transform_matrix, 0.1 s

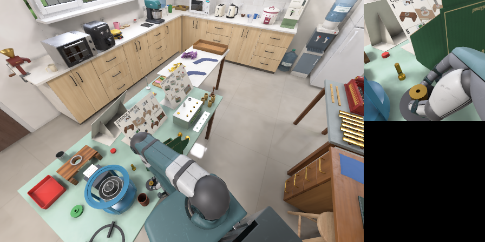R 362 117 128, 42 67 -61, 85 -53 0, 12, tips 15 27 124, 16 64 125, 7 45 62. Base. Camera 5 131 1063, 55 -36 -76, -55 -84 0
matrix: 0.318 0.849 0.422 0.362 0.515 -0.529 0.675 0.117 0.796 0.003 -0.606 0.128; gripper: 0.012; thumb: 0.015 0.027 0.124; index: 0.016 0.064 0.125; middle: 0.007 0.045 0.062
base: 0.000 0.000 0.000

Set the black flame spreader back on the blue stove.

matrix: 0.302 0.851 0.429 0.369 0.495 -0.525 0.692 0.125 0.814 0.003 -0.580 0.169; gripper: 0.000; thumb: 0.017 0.041 0.121; index: 0.017 0.051 0.121
